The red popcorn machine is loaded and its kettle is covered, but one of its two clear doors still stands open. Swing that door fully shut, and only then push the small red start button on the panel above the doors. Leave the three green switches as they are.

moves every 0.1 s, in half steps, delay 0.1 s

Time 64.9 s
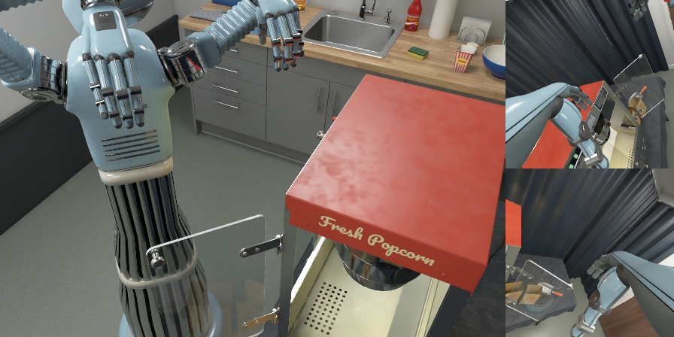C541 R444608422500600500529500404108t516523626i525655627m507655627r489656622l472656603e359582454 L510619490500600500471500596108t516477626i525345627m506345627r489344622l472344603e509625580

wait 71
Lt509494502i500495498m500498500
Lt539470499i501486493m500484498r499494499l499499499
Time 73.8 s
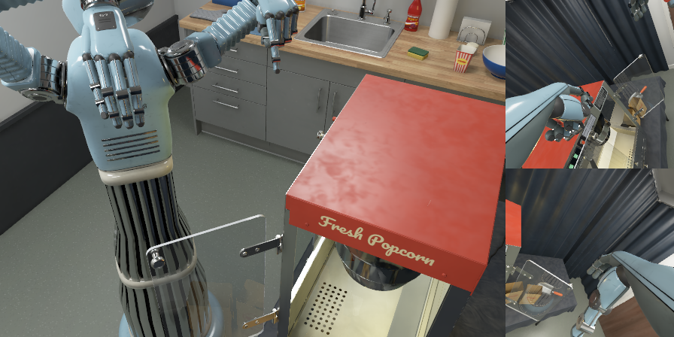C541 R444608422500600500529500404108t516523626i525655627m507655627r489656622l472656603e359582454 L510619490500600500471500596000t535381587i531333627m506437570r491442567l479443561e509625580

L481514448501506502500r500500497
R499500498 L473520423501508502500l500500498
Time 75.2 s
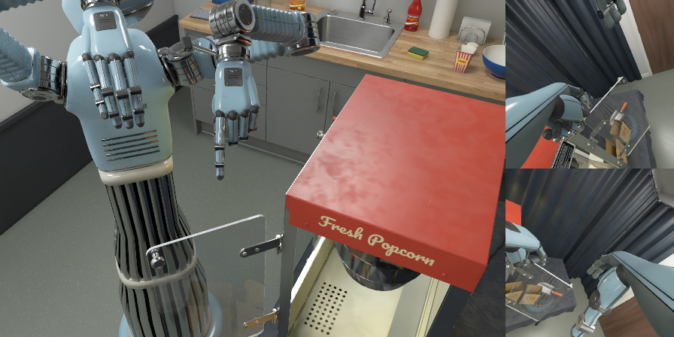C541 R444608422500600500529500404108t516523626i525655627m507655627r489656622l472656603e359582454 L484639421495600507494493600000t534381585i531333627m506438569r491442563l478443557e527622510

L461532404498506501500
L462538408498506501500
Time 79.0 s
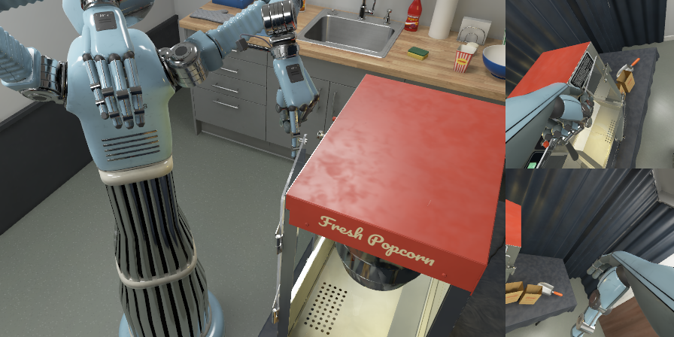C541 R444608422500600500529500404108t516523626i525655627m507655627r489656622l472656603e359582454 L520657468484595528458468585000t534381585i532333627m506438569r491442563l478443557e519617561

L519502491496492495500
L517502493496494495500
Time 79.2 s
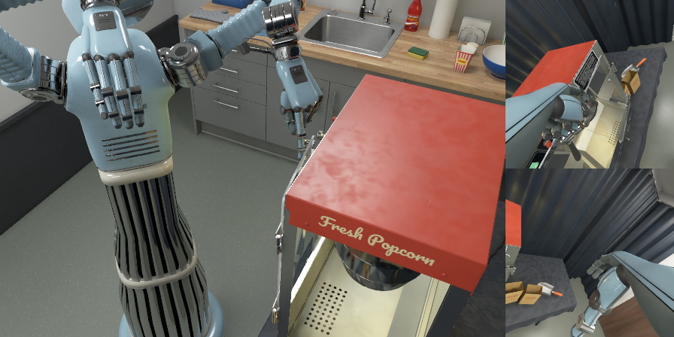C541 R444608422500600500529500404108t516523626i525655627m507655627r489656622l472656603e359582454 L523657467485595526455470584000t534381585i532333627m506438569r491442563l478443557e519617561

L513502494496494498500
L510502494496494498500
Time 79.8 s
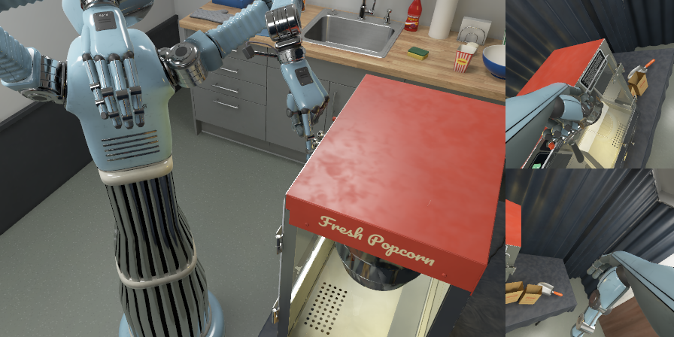C541 R444608422500600500529500404108t516523626i525655627m507655627r489656622l472656603e359582454 L525658466485596523452473583000t534381585i532334628m506438569r491442563l478443557e519617561

Li500499499
L498498501
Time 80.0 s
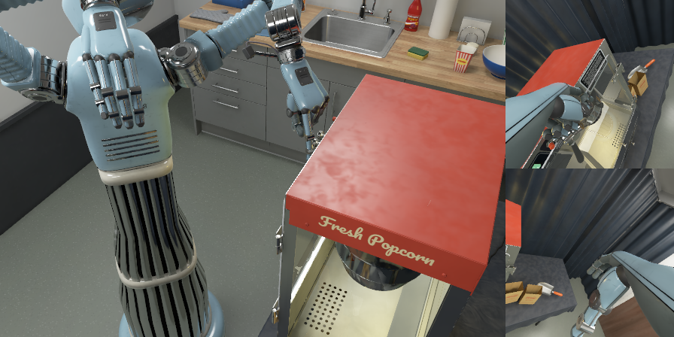C541 R444608422500600500529500404108t516523626i525655627m507655627r489656622l472656603e359582454 L525658466485596523452473583000t534381585i532334628m506438569r491442563l478443557e519617561

L487492509503498503500
L474482522505496506500
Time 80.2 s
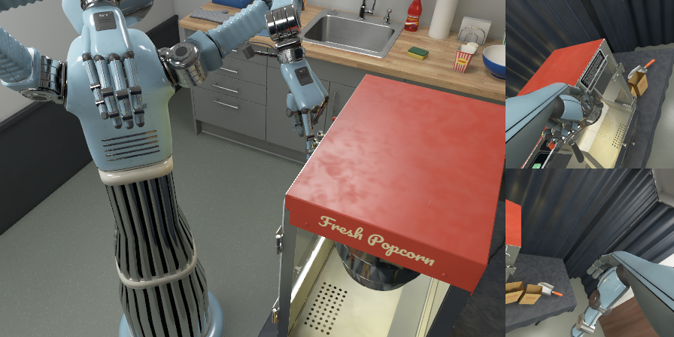C541 R444608422500600500529500404108t516523626i525655627m507655627r489656622l472656603e359582454 L524657466484596524451472583000t534381585i532333627m506438569r491442563l478443557e519617561

L469474543508494506500
L472470562508492506500
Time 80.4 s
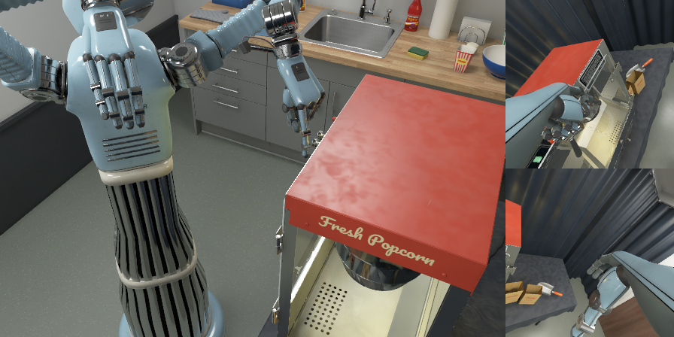C541 R444608422500600500529500404108t516523626i525655627m507655627r489656622l472656603e359582454 L521655471481595526450468581000t534381585i532333627m506438569r491442563l478443557e518617563

L494474575507488505500
L516480582507486502500
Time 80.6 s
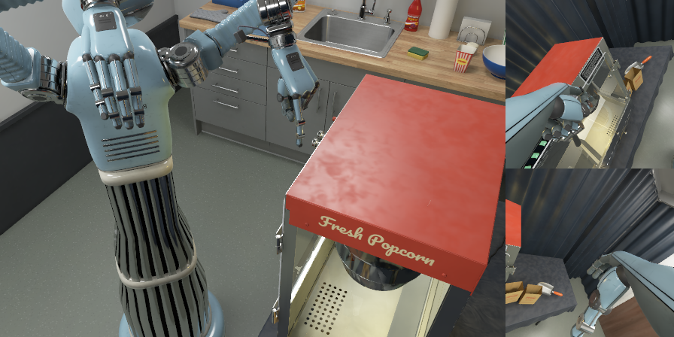C541 R444608422500600500529500404108t516523626i525655627m507655627r489656622l472656603e359582454 L520652479479594527447466578000t534381585i532333627m506438569r491442563l478443557e514616569

L527486580507484499500e460504554
L532490573506484498500
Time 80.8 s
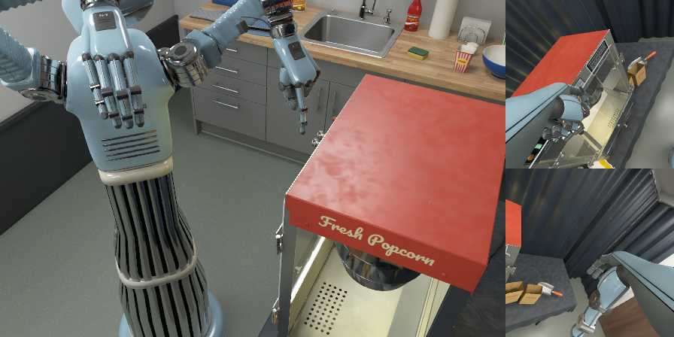C541 R444608422500600500529500404108t516523626i525655627m507655627r489656622l472656603e359582454 L522650488477593528443464574000t534381585i532333627m506438569r491442563l478443557e509616575

L536494559502484493500
L533498543498486491500e474512534
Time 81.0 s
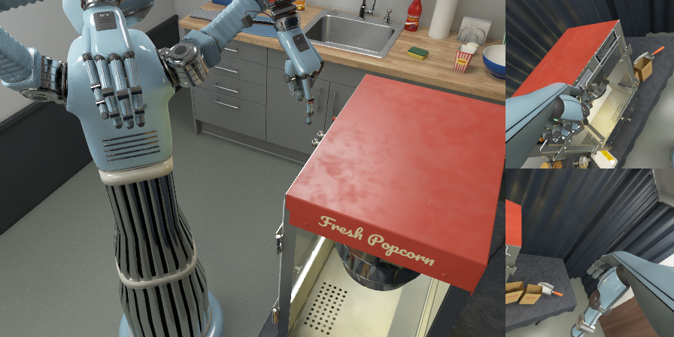C541 R444608422500600500529500404108t516523626i525655627m507655627r489656622l472656603e359582454 L525649493477593527439464571000t534381585i532333627m506438569r491442563l478443557e507617578

L524502519494488490500e490518519
L520506498492490488500e499514508
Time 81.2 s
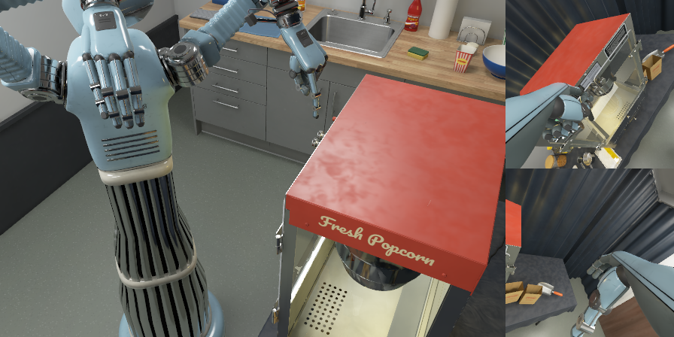C541 R444608422500600500529500404108t516523626i525655627m507655627r489656622l472656603e359582454 L529650497480595523433469568000t534381585i532333627m506438569r491442563l478443557e503619583

L518506490495492491500
L515504487495494494500
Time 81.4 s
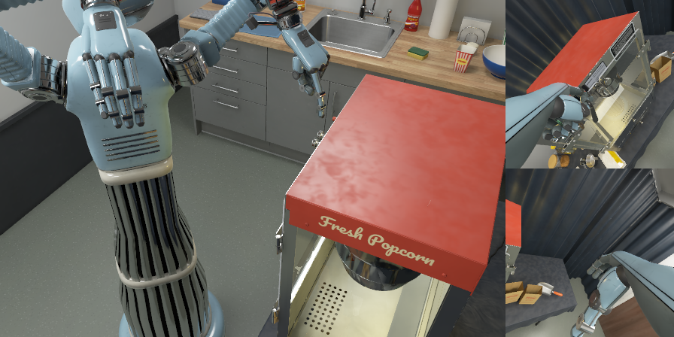C541 R444608422500600500529500404108t516523626i525655627m507655627r489656622l472656603e359582454 L531650496482596521431473567000t534381585i532333627m506438569r491442563l478443557e503619583

L516502488
L516500491
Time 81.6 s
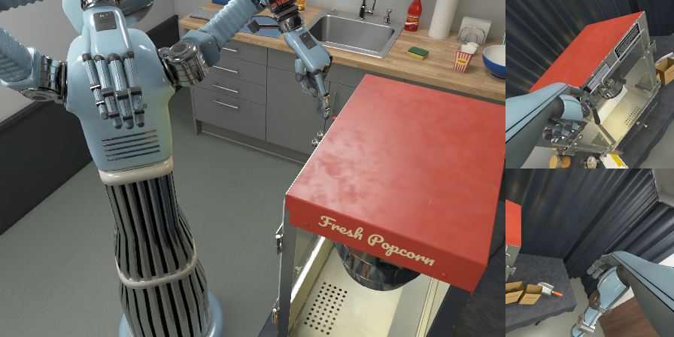C541 R444608422500600500529500404108t516523626i525655627m507655627r489656622l472656603e359582454 L533651494483597519429475566000t534381585i532333627m506438569r491442563l478443557e504619582

L516500491
L513500494
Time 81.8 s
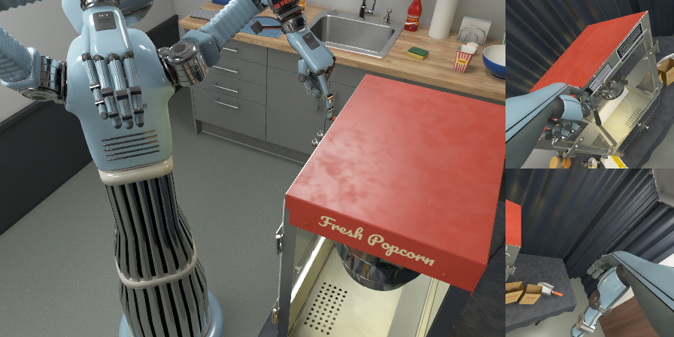C541 R444608422500600500529500404108t516523626i525655627m507655627r489656622l472656603e359582454 L535651493483597519429475566000t534381585i532333627m506438569r491442563l478443557e505619581

L507500496
hold
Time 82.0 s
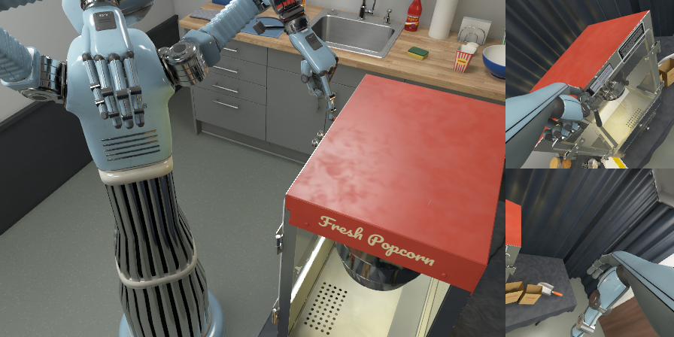C541 R444608422500600500529500404108t516523626i525655627m507655627r489656622l472656603e359582454 L536651493484597519429475566000t534381585i532335628m506438569r491442563l478443557e505619581

hold
hold
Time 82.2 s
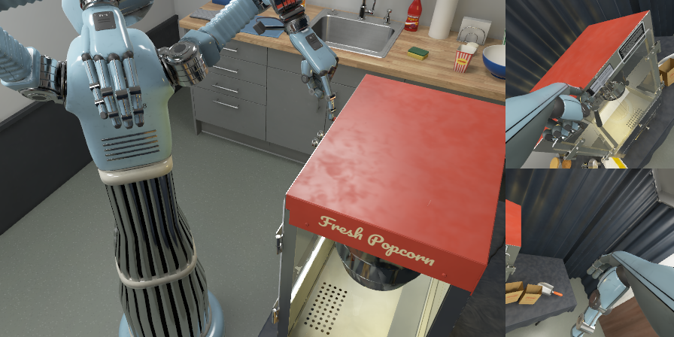C541 R444608422500600500529500404108t516523626i525655627m507655627r489656622l472656603e359582454 L536651493484597519429475566000t534381585i532335628m506438569r491442563l478443557e505619581

L484496509501502502500
L463490519502504506500i499497499
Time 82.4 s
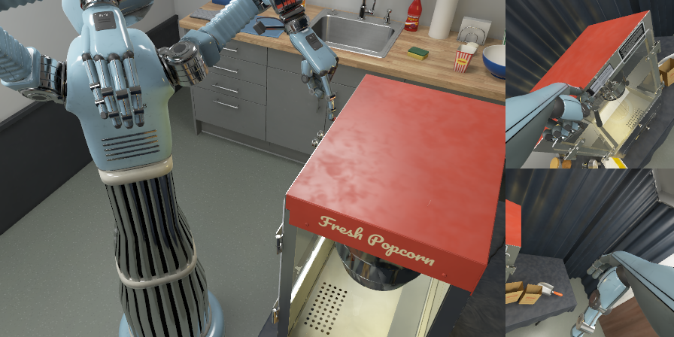C541 R444608422500600500529500404108t516523626i525655627m507655627r489656622l472656603e359582454 L535651494483597519430475566000t534381585i532334627m506438569r491442563l478443557e505619582

L443480526504506510500i500498499e502522509
L426468528506508513500i500501500e513522499
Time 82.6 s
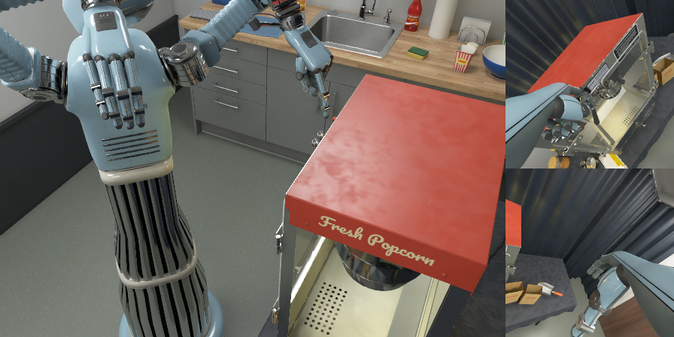C541 R444608422500600500529500404108t516523626i525655627m507655627r489656622l472656603e359582454 L531649496481596520431472567000t534381585i532332627m506438569r491442563l478443557e504619583

L421458522508508515500e516506488
L424452516508508515500
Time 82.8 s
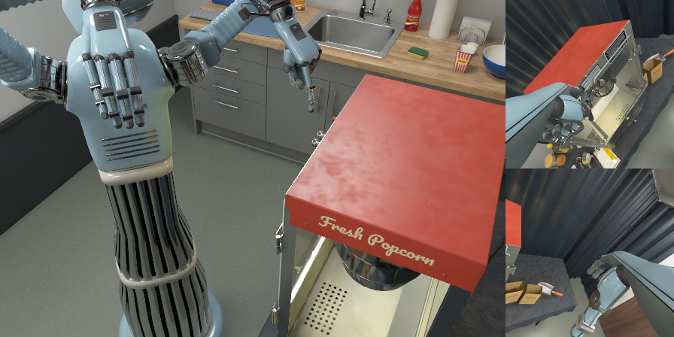C541 R444608422500600500529500404108t516523626i525655627m507655627r489656622l472656603e359582454 L520644499477594523435467569000t534381585i532334627m506438569r491442563l478443557e506622582

L441460509506508513500
L460474506506506510500
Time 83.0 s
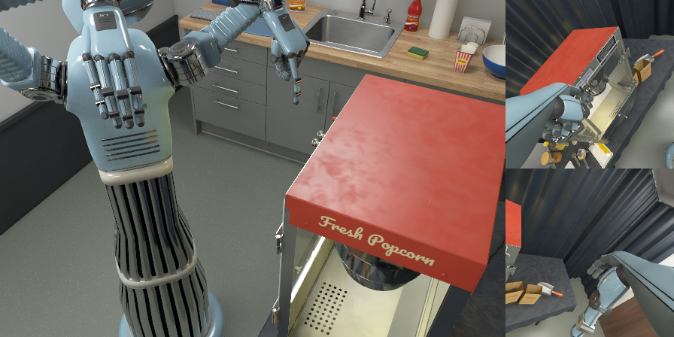C541 R444608422500600500529500404108t516523626i525655627m507655627r489656622l472656603e359582454 L515640500474593525438464570000t534381585i532334627m506438569r491442563l478443557e507621581

L480488504
hold
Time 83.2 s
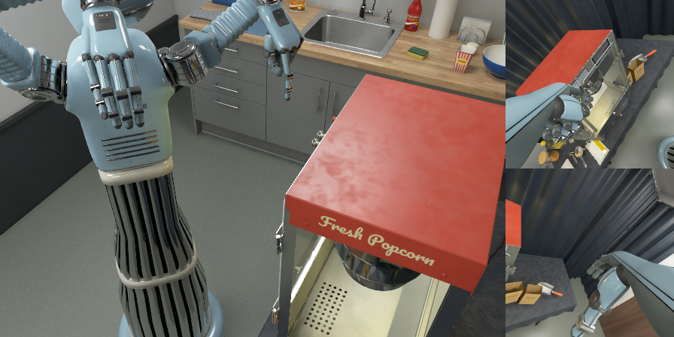C541 R444608422500600500529500404108t516523626i525655627m507655627r489656622l472656603e359582454 L511638501472592528440460570000t534381585i532334627m506438569r491442563l478443557e508620579

hold
hold
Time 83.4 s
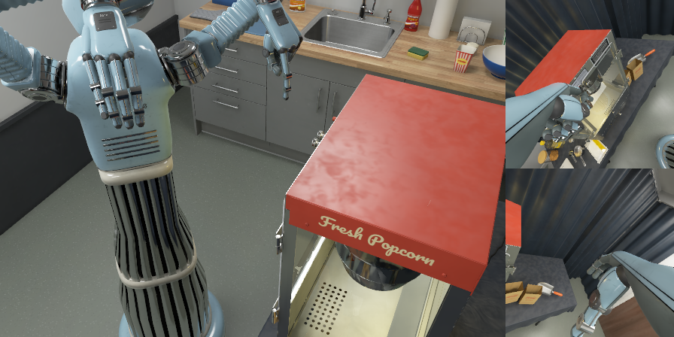C541 R444608422500600500529500404108t516523626i525655627m507655627r489656622l472656603e359582454 L511638501471592528441460570000t534381585i532334627m506438569r491442563l478443557e508620579

Lt500504506i499501500m500500503
Lt498522526i497504501m499497519r499501509l501501504
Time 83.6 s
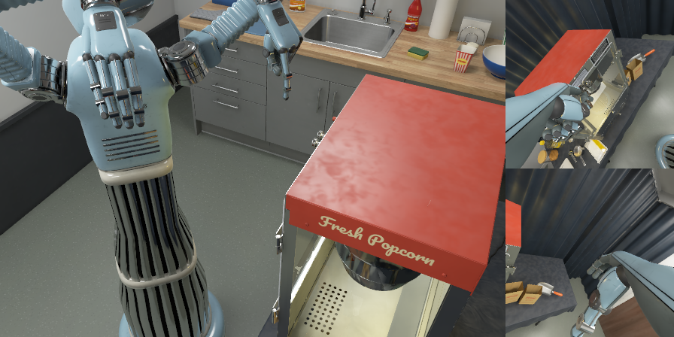C541 R444608422500600500529500404108t516523626i525655627m507655627r489656622l472656603e359582454 L511638501471592528441460570000t534382587i531334627m506438569r491442563l478443557e508620579

Lt491557542i495508501m499465552r498484543l503500528
Lt486578534i495505500m500423555r496442562l499471558
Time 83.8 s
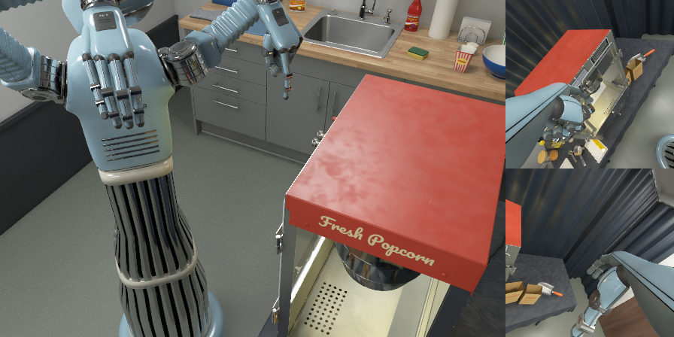C541 R444608422500600500529500404108t516523626i525655627m507655627r489656622l472656603e359582454 L511638501471592528441460570000t533394603i529337628m506437583r490443569l479444560e508620579

Lt486565515i496505499m501416533r498414547l492423551
Lt491539500i498504499r500429516l489407516
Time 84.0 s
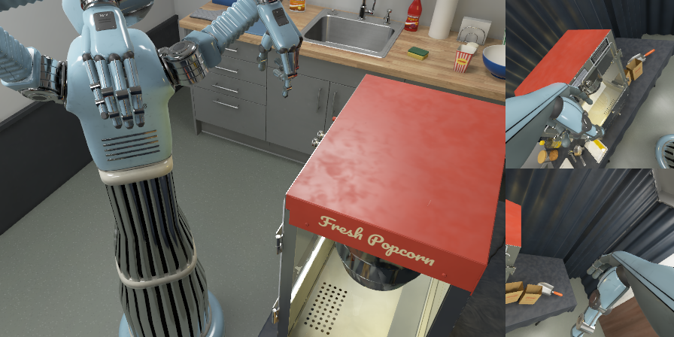C541 R444608422500600500529500404108t516523626i525655627m507655627r489656622l472656603e359582454 L511638501471592528441460570084t521456630i525342627m506369631r488389627l476411618e508620579

Lt495521497m501477497l497441491
Li500501500m500492498r501482496l500474485
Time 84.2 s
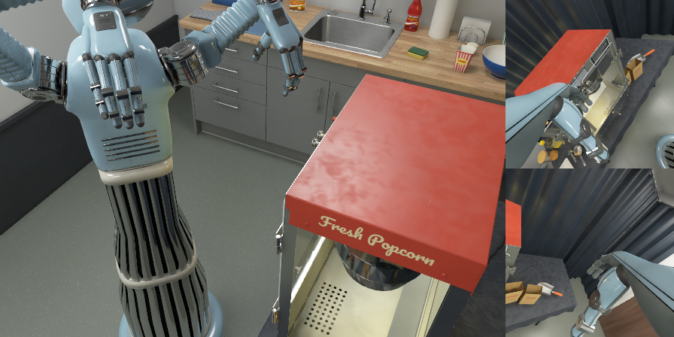C541 R444608422500600500529500404108t516523626i525655627m507655627r489656622l472656603e359582454 L511638501471592528441460570106t518470629i525345627m506350629r488358627l471360614e508620579

Lt499506498r500488496
Lr500492497l500493495
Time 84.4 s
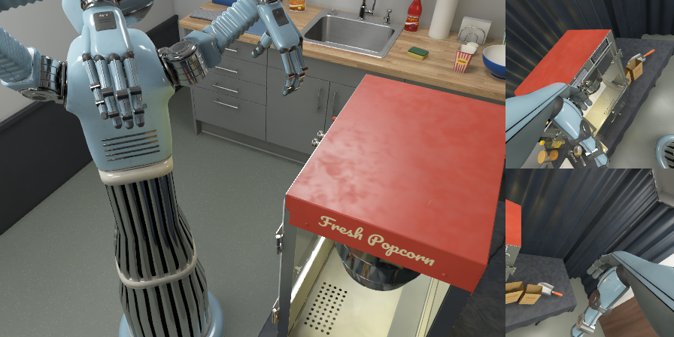C541 R444608422500600500529500404108t516523626i525655627m507655627r489656622l472656603e359582454 L511638501471592528441460570108t516477627i525345627m506345628r489347624l473351608e508620579

Ll499494495
Lt500500499l499495496
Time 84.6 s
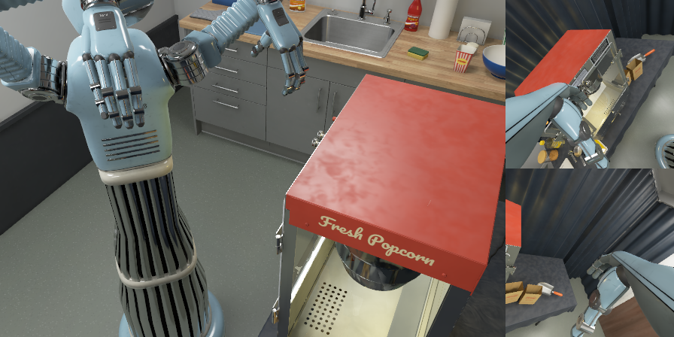C541 R444608422500600500529500404108t516523626i525655627m507655627r489656622l472656603e359582454 L511638501471592528441460570108t516478626i525345627m506345628r489344622l473347605e508620579

hold
hold
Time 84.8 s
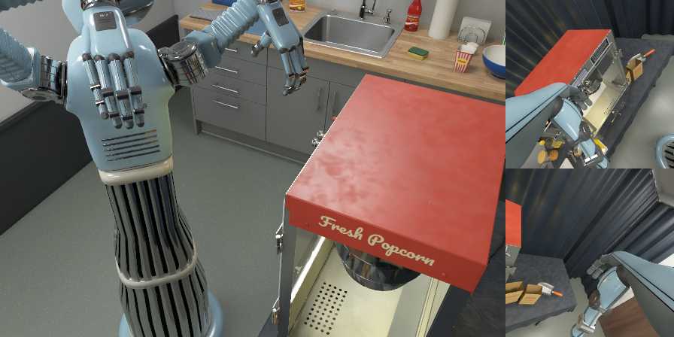C541 R444608422500600500529500404108t516523626i525655627m507655627r489656622l472656603e359582454 L511638501471592528441460570108t517475626i525345627m506345628r489344622l472344603e508620579

Lt500502500
hold
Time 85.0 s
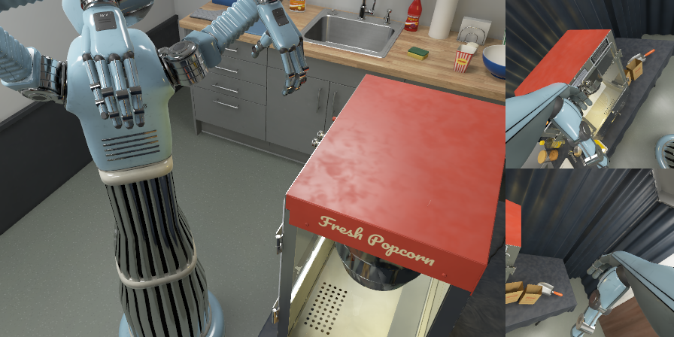C541 R444608422500600500529500404108t516523626i525655627m507655627r489656622l472656603e359582454 L511638501471592528441460570108t517475627i525345627m506345628r489344622l472344603e508620579

hold
hold
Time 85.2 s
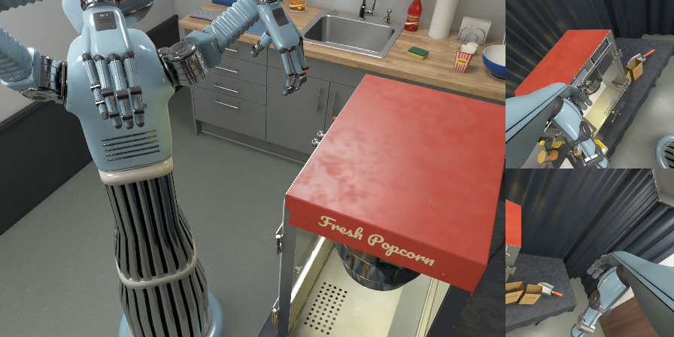C541 R444608422500600500529500404108t516523626i525655627m507655627r489656622l472656603e359582454 L511638501471592528441460570108t517477626i525345627m506345628r489344622l472344603e508620579

hold
hold
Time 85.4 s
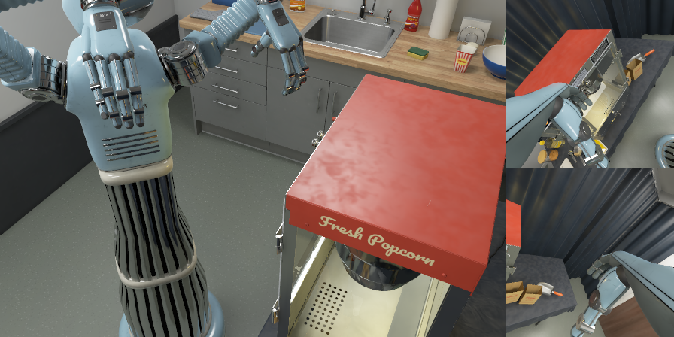C541 R444608422500600500529500404108t516523626i525655627m507655627r489656622l472656603e359582454 L511638501471592528441460570108t517477626i525345627m506345628r489344622l472344603e508620579

hold
hold
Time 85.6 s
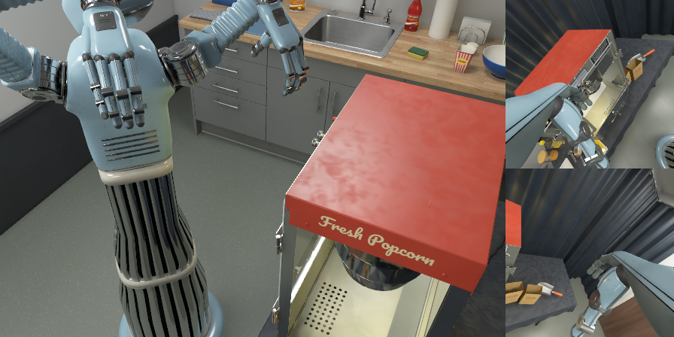C541 R444608422500600500529500404108t516523626i525655627m507655627r489656622l472656603e359582454 L511638501471592528441460570108t517477626i525345627m506345628r489344622l472344603e508620579

done
